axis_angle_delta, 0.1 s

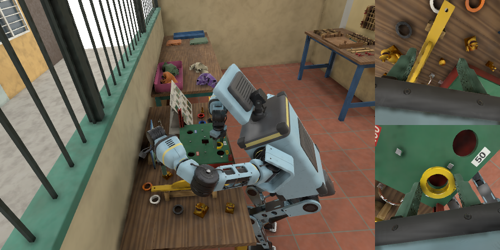R 360 -14 142, 0 0 -100, -39 -92 0, 56. L 575 322 228, -1 -1 -100, 56 -83 0, 71. Base. Camera 137 1037 1065, 30 -76 -58, -95 -31 -8

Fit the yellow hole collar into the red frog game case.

right position: -1.5 0.9 -1.5; rotation: 0.00 -0.01 -1.00 2.2; gripper: 4.7
left position: 2.9 2.8 -0.2; rotation: 0.06 0.00 1.00 9.0
base: 0.0 0.0 0.0
